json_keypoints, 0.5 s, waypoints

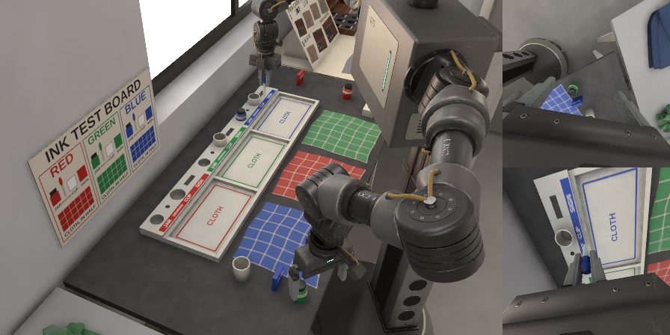R 324 -578 146, 0 0 -100, -86 51 0, 15. L 328 400 222, 0 0 -100, 94 33 0, 110. Base. Camera 535 998 1075, -8 -76 -65, -100 10 0
{"right": {"points": [323.4, -579.0, 266.2, 338.7, -587.3, 146.2, 308.6, -569.7, 146.2]}, "left": {"points": [327.7, 400.7, 341.9, 389.2, 422.1, 222.0, 266.6, 378.8, 221.8]}, "base": [0.0, 0.0, 0.000]}

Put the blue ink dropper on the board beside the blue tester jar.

{"right": {"points": [389.7, -572.1, 238.0, 403.7, -580.4, 118.1, 376.0, -564.2, 118.0]}, "left": {"points": [327.8, 400.8, 341.7, 389.3, 422.2, 221.8, 266.7, 378.9, 221.7]}}
